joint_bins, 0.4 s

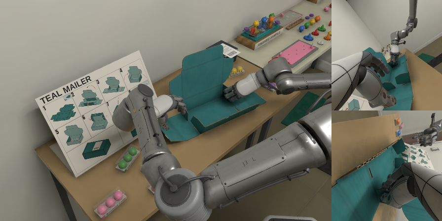R joints 18 33 -50 110 19 -41 -37, 594 -84 35, 68 -4 -74, 6 100 0, 0, tips 17 42 134, 27 55 135, 6 56 134, -11 55 131. L joints 27 59 -28 95 122 -64 -71, 570 269 142, 4 -43 -90, -8 90 -44, 61, tips 12 -13 134, 24 -89 136, 6 -90 136, -11 -90 131. Torso joints 804. Base. Camera -4 819 916, 55 -49 -68, -66 -75 0

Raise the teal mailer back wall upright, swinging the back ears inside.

128 128 128 127 128 128 128 1 129 131 125 128 126 127 128 127 128 128 127 128 128 128 128 128 128 128 128 150 128 128 128 128 128 128 128 128 128 128 128 128 128 128 128 128
